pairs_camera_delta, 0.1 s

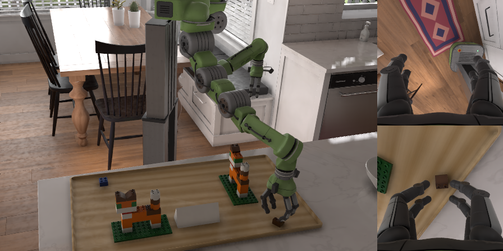R 304 294 1462, -3 89 46, 71 34 -61, 39, tips 19 -27 147, 18 28 147, -18 27 147, -18 -28 146. L 369 -197 2399, -3 89 46, -20 44 -87, 126, tips 18 74 147, 18 -74 147, -18 -74 147, -18 74 147. Base. Camera 982, 3 -89 -46

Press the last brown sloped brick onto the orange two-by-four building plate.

R: position x=-2 y=+3 z=-7 rotation rx=-0.5 ry=-2.2 rz=-1.4 grip=+1 thumb thumb_x=+0 thumb_y=+0 thumb_z=+0 index index_x=+0 index_y=+0 index_z=+1 middle middle_x=+0 middle_y=+0 middle_z=+0 ring ring_x=+0 ring_y=+0 ring_z=+0 | L: position x=+0 y=+0 z=+0 rotation rx=-0.1 ry=+0.0 rz=+0.1 | base forward=+0 left=+0 turn_left=+0.0
